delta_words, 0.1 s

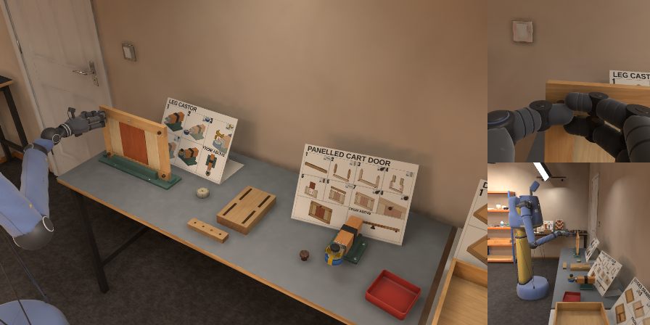R -661 845 1720, 54 4 84, 84 0 -54, 0, tips 0 -6 156, 15 5 158, -15 5 159. Base. Camera 1101, -1 54 84, 100 2 0

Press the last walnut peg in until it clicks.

R right 4 away 5 tipaway 0t500497502i500501501m500501501 B500500500
